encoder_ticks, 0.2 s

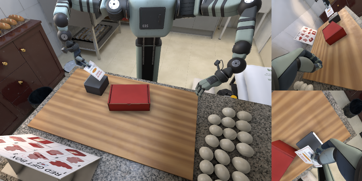R joints 53 105 123 120 70 -23 39, 317 -378 942, 25 81 -53, -15 -51 -85, 0, tips 12 34 104, 16 41 105, 3 42 104, -11 38 102. L joints 117 52 38 92 14 -37 -100, 515 225 928, -2 -16 -99, -35 93 -15, 0, tips 12 -37 104, 18 -45 105, 3 -41 105, -10 -42 102. Torso joints 735. Base. Camera 1022 -69 1514, -67 -3 -75, -2 100 -2
2652,3243,3450,3418,2842,1785,2491,0,12,34,104,16,41,105,3,42,104,-11,38,102,3381,2637,2478,3090,2205,1624,908,0,12,-37,104,18,-45,105,3,-41,105,-10,-42,102,735,0,0,2048

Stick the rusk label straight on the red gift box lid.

2652,3244,3449,3418,2841,1785,2491,1,16,55,94,16,27,98,4,38,102,-11,39,102,3381,2637,2478,3090,2205,1624,908,0,12,-40,103,17,-42,104,4,-40,104,-10,-43,102,735,0,0,2048
